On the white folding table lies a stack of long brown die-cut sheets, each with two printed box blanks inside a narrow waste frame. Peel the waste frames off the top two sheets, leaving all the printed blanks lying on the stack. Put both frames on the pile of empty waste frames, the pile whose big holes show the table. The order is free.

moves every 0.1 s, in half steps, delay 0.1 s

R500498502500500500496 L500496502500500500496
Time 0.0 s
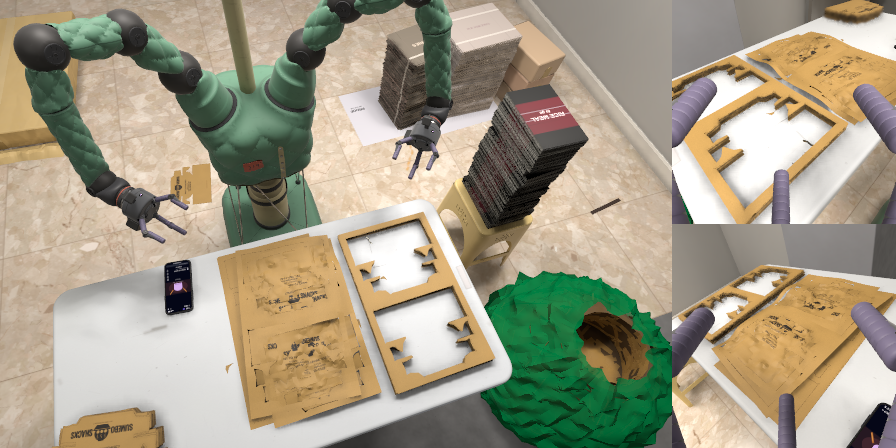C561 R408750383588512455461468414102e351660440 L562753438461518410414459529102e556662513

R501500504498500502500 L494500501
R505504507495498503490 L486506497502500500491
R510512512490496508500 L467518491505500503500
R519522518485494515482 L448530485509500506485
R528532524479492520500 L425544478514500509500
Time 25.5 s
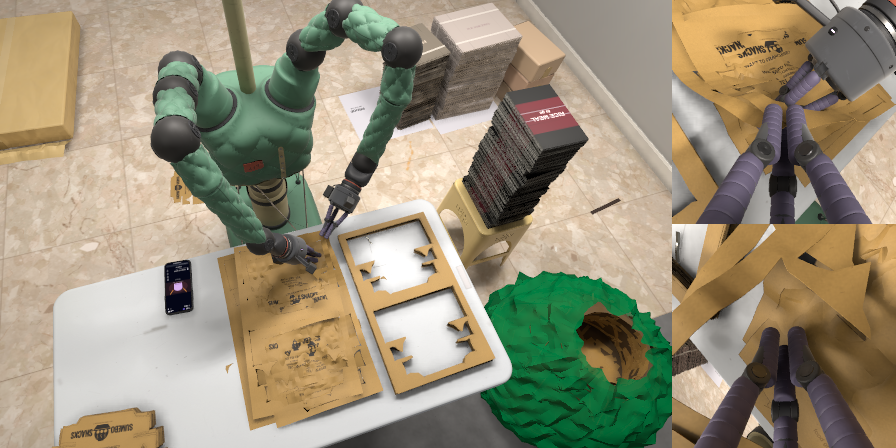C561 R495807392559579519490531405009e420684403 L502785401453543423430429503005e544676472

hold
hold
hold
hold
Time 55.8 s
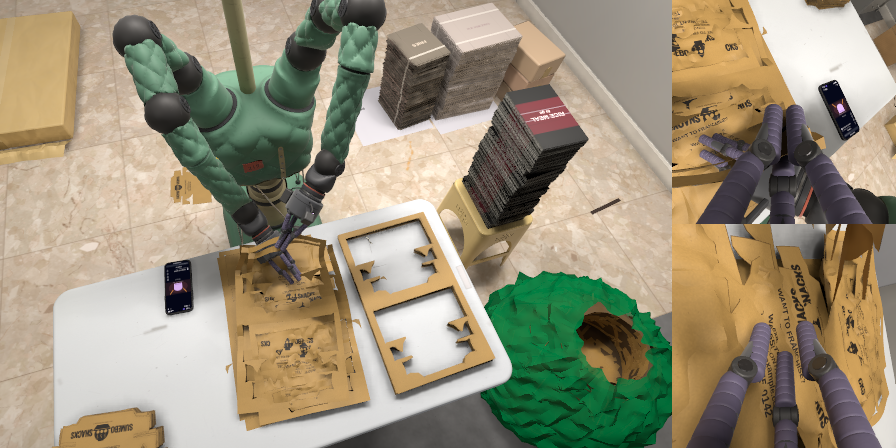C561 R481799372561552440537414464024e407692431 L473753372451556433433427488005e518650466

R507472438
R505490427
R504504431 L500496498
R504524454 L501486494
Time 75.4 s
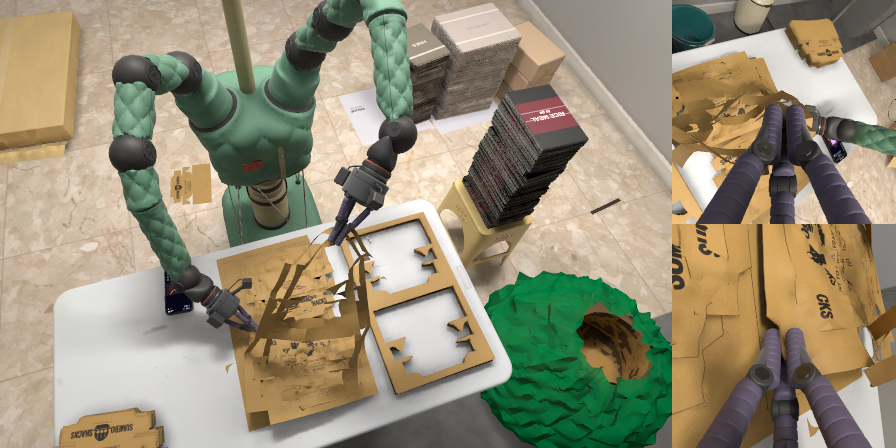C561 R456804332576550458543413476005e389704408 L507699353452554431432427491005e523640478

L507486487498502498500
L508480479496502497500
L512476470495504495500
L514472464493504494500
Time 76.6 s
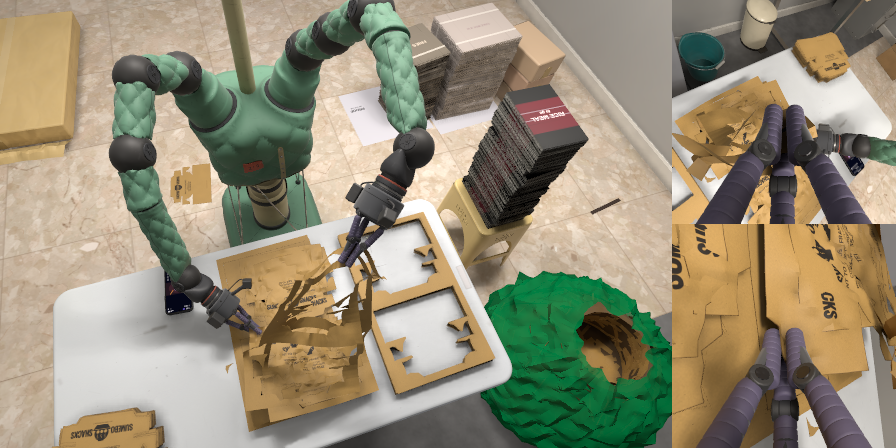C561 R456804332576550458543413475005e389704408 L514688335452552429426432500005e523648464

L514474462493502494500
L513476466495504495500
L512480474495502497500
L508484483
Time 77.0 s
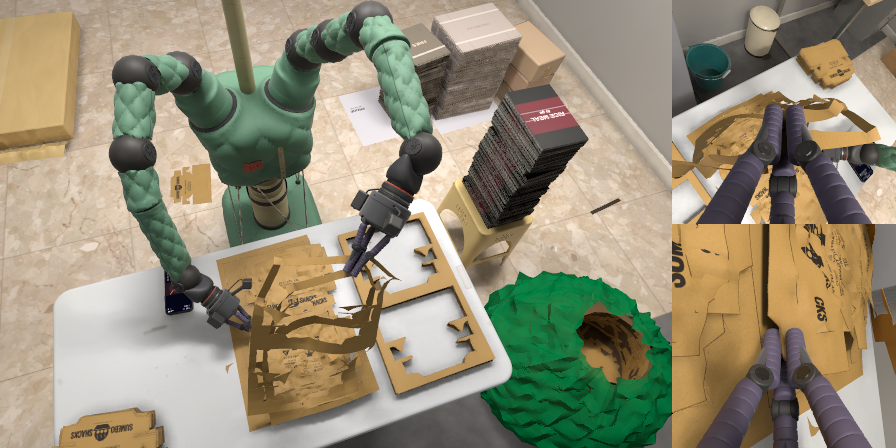C561 R456804332576550458543413475005e389704408 L515685329452551429425434503005e522653458

hold
hold
L500496502
hold
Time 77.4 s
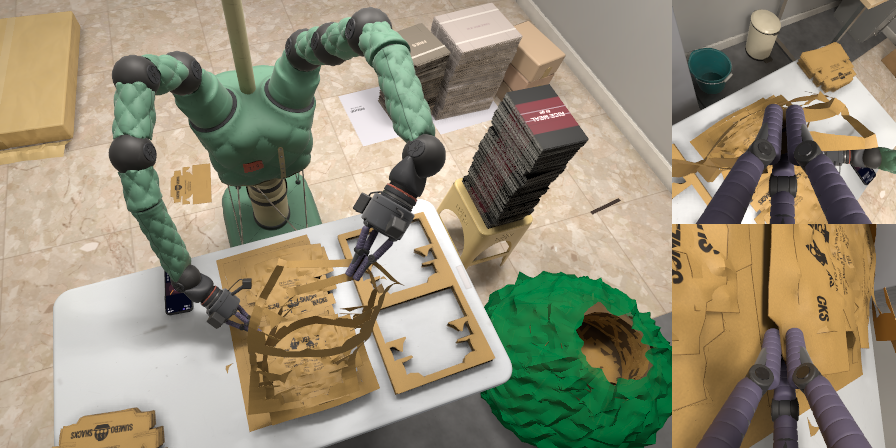C561 R456804332576550458543413475005e389704408 L516684328452551428425434504005e522654457

hold
hold
hold
L501496506
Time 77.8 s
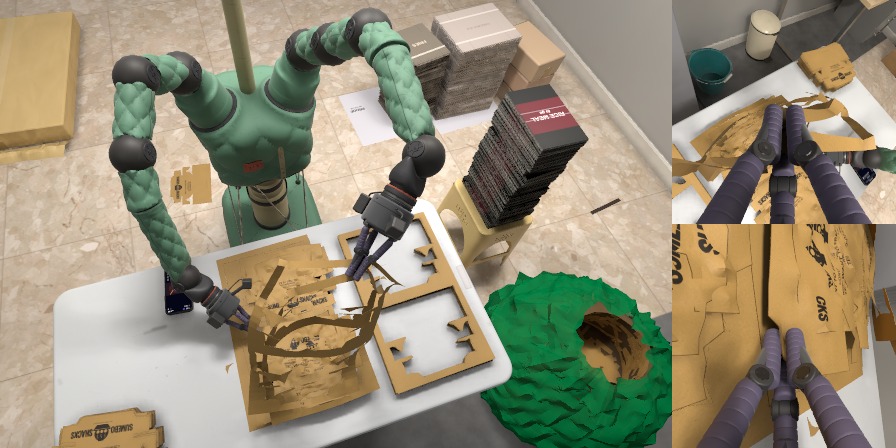C561 R456804332576550458543413475005e389704408 L516684328452551428425434504005e522654457

hold
hold
hold
L499496504
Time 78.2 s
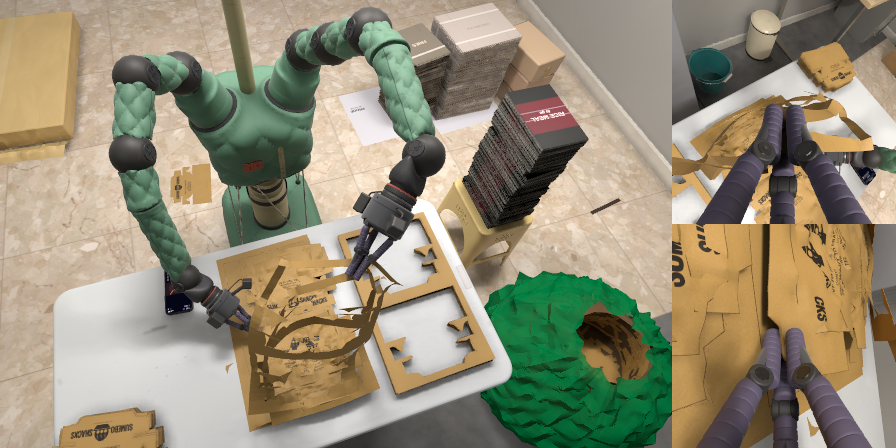C561 R456804332576550458543413475005e389704408 L516684328452551428425434504005e522654457

hold
hold
hold
hold
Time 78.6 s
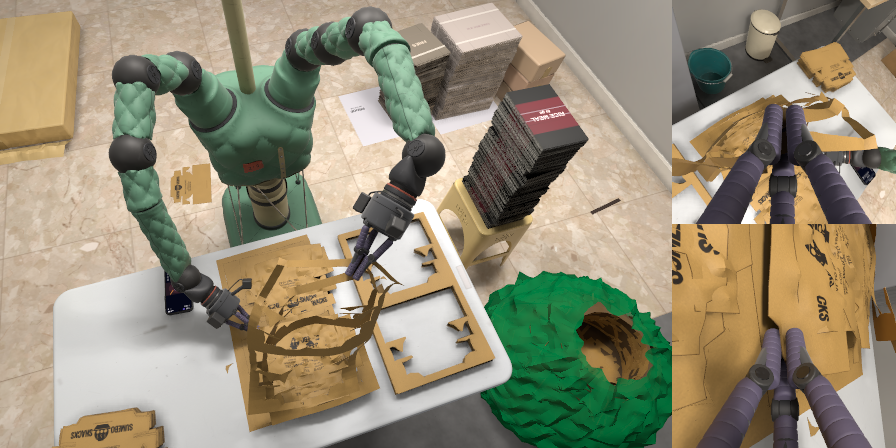C561 R456804332576550458543413475005e389704408 L516684328452551428425434504005e522654457

hold
hold
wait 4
R500496502500500500511 L502498500
L502502498
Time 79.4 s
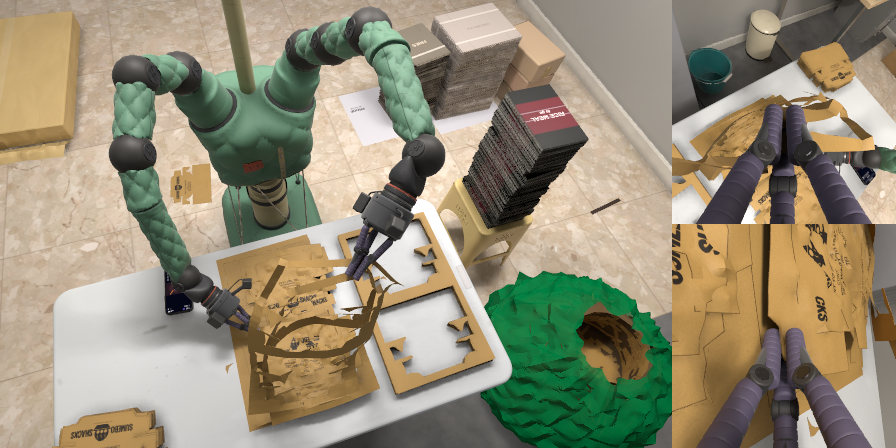C561 R456804332576550458543413475005e389704408 L516684328452551428425434504005e522654457

L506510491
L507516485
L511524478
L514528474
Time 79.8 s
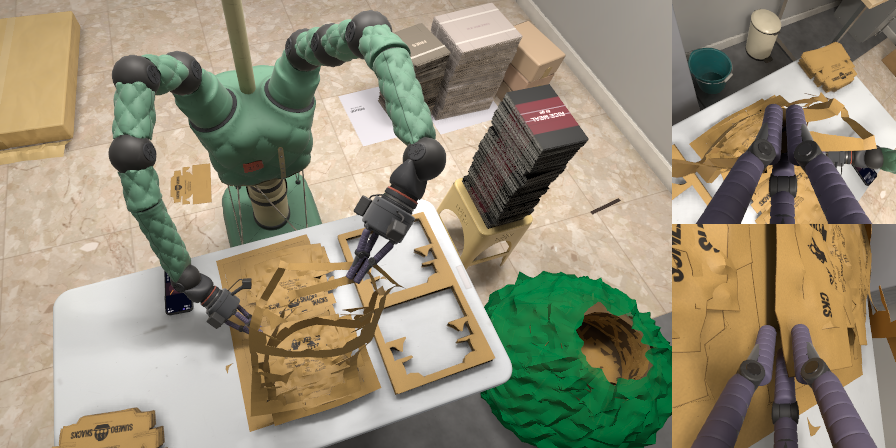C561 R456804332576550458543413475016e389704408 L517686326452551428425434504005e523657455

R492496507 L514532470
R481496512 L516532471
R465496521 L514530472
R455492527 L513526478
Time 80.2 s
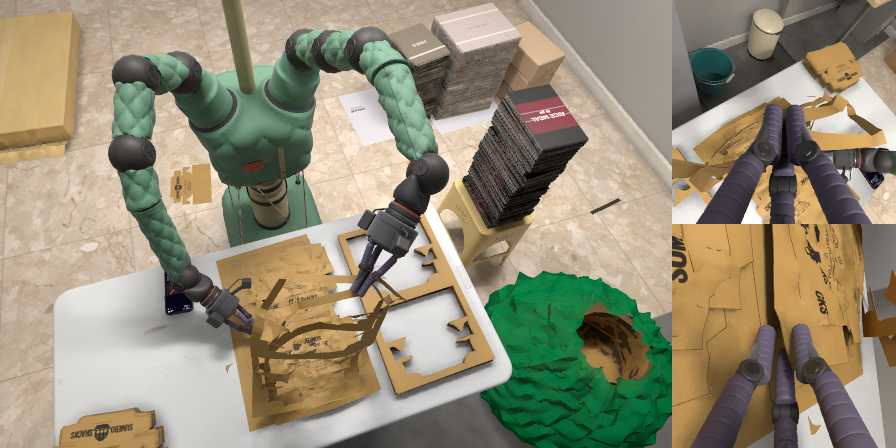C561 R455804333576550458543413475016e387703408 L519691321452551428425434504005e523664449

R455484529 L510520484
R462472525500500500503 L506512489
R478452516 L505506495
R503436507500502500500
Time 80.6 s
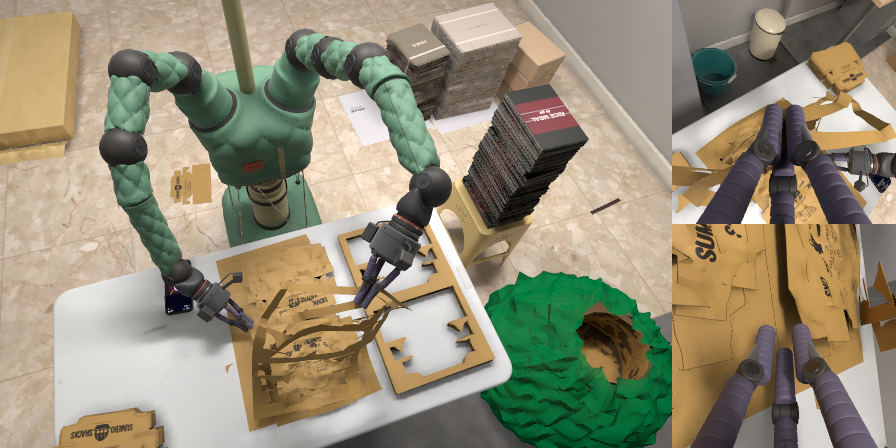C561 R448802337575550457543413475016e383699411 L520695318452551428425434504005e523668446

R542438496500506502500
R580452488502510502504
R614470483502514502500
R635484481502516502500 L499498504
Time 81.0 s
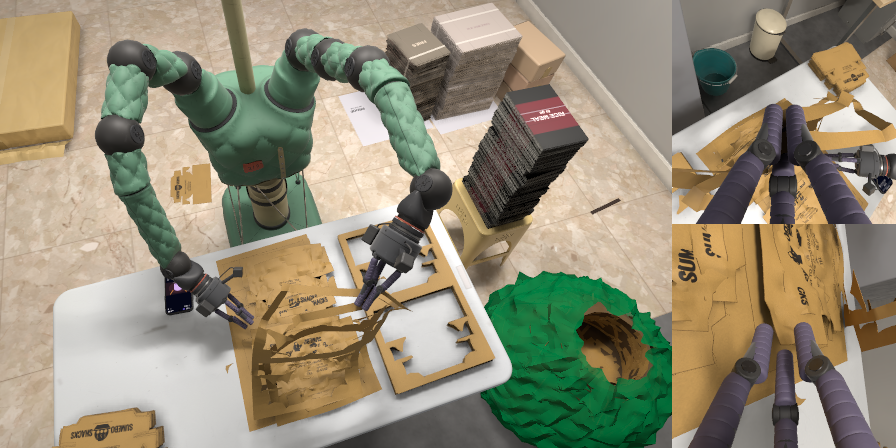C561 R454794336574551455543414474020e389693412 L521695318452551428425434504005e523669445

R643490479502518502500
R647492480502518502500e605524504
R649492480502518502500e609532505
R649492480502518502503
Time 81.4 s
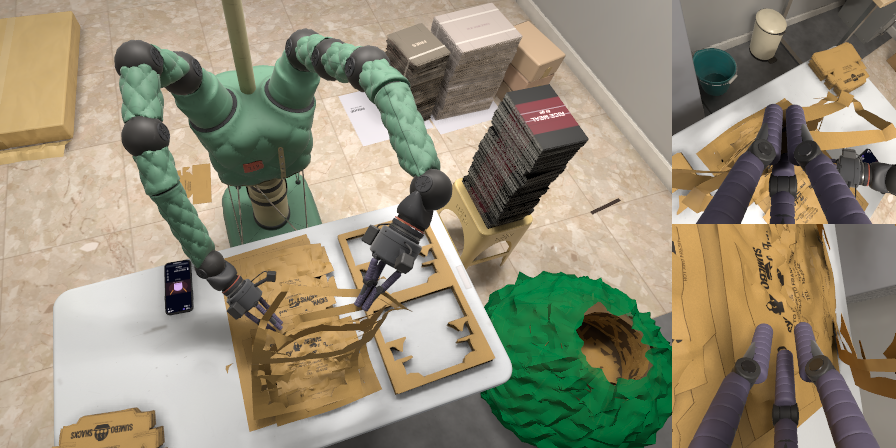C561 R476792332569552449542415469020e404696413 L521695318452551428425434504005e523669445

R649492480500518502500
R647494480500518500500
R632504485500516500500
R611518488500512500500
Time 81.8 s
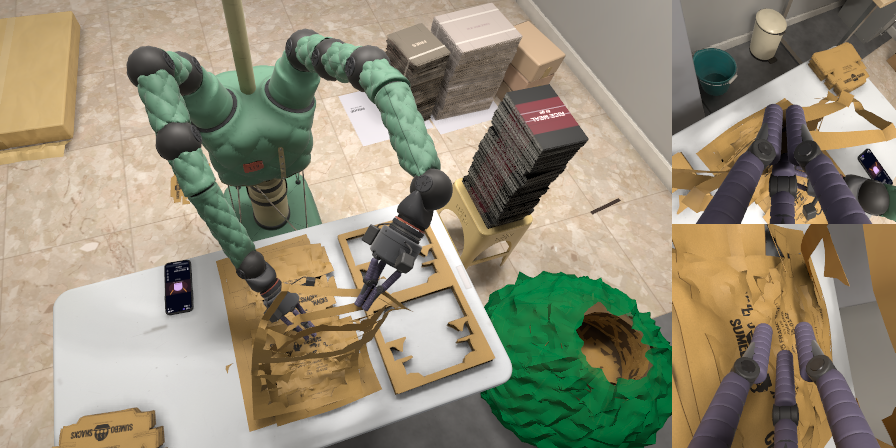C561 R499792328563553443539415464023e421704416 L521695318452551428425434504005e523669446

R583536493500508500500
R562546497
R539546498
R520544500
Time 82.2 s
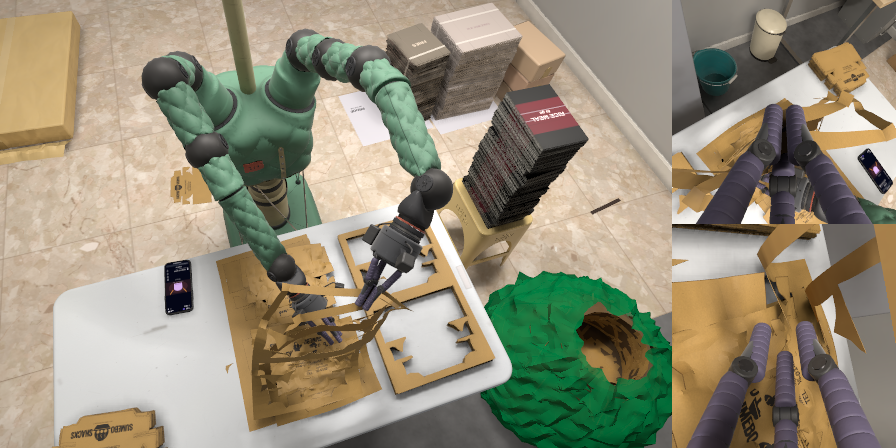C561 R513798327561554441538416462023e430716418 L521695318452550428425434504005e523669446

R506538499
R500534500
R498530502
R498522502
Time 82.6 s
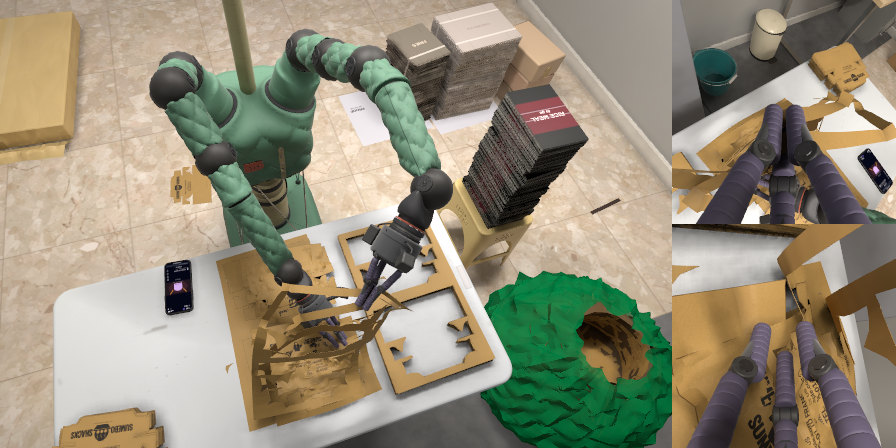C561 R515804326560553441538415462023e432722418 L521695318452551428425434504005e523669446

R498514502
R497508504
hold
hold
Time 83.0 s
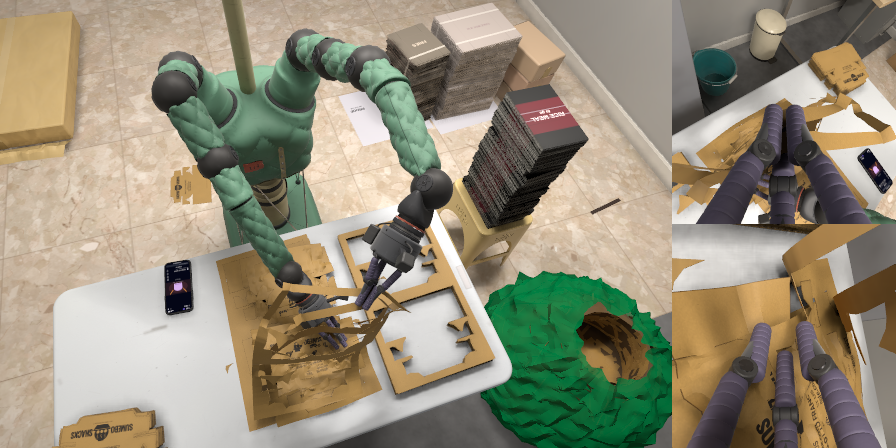C561 R515806326561553440537415463023e432723418 L521695318452550428425434504005e523669445

hold
hold
hold
L496498501
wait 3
L497496504
hold
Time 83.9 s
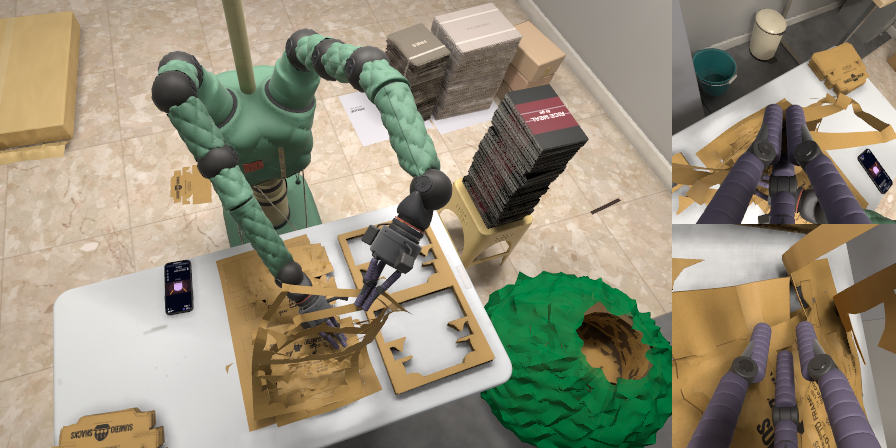C561 R515806326561552440537415463023e432723418 L521695318452550428425434504005e523669445

hold
R497506504
R497508504
L495492503498502498500
L493486503
L487476501497502495500
L483466503497502495500
L479454502495502495500
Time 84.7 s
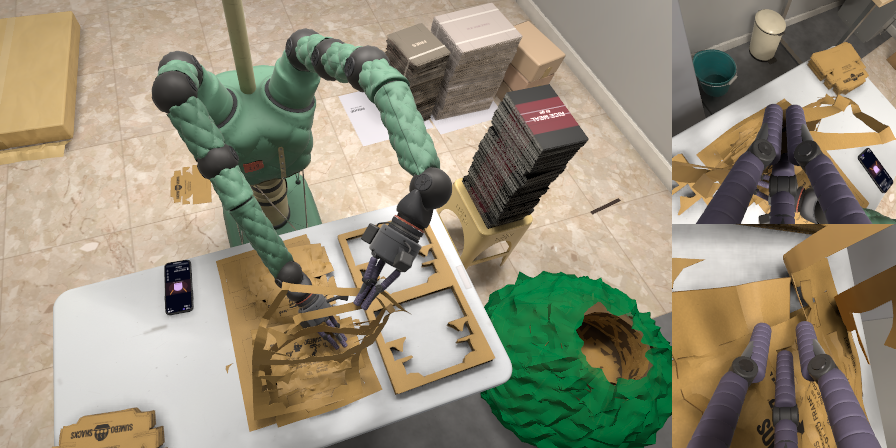C561 R515806326561552440537415463023e432723418 L520694318452550428424435505005e522668445

L477448503493504492500
L475444503493504492500
L471444504491506492500
L464446505491506492500
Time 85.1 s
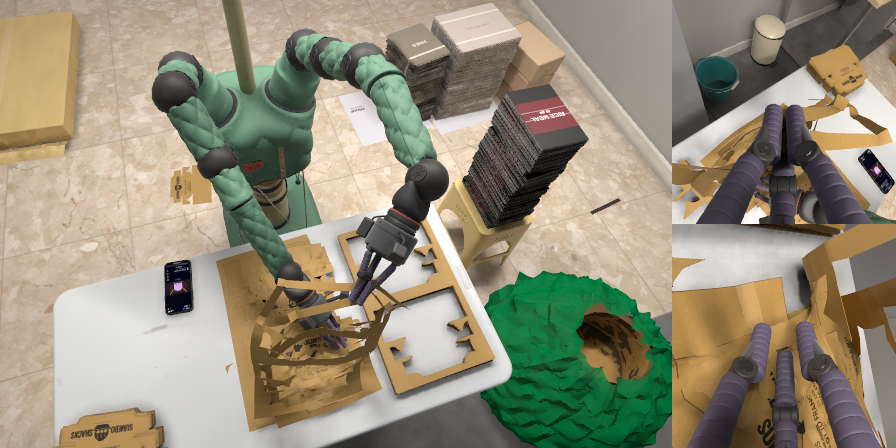C561 R515806326561552440537415463023e432724418 L516686318453550427422438509005e520666445

L456446505491506492500
L448444505490506490500
L443444507490506490500
L441446506490506488500
